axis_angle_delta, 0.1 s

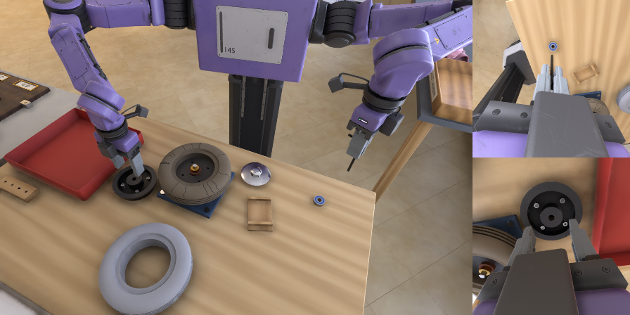R 497 -254 87, 0 0 -100, -21 -98 0, 56. L 441 299 227, 0 0 -100, 82 -57 0, 8. Base. Camera 898 123 637, -67 -13 -73, -22 98 2

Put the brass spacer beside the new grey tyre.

right position: -0.6 2.5 5.0; gripper: 3.6
left position: 0.0 0.0 0.0; gripper: 0.0
base: 0.0 0.0 0.0
